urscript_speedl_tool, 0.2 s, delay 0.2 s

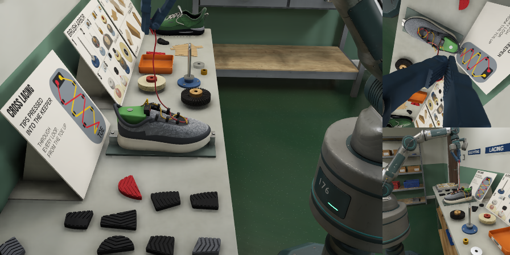R -92 288 873, -12 99 8, -98 -11 -15, 0. Base. Camera 1502, 1 54 84, 100 -2 0

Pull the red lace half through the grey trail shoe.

speedl(in_tool([-0.169, -0.143, 0.043, 0.12, 0.17, -0.80]), a=5)
rq_move(254)
set_base([0.000, 0.000, 0.00])
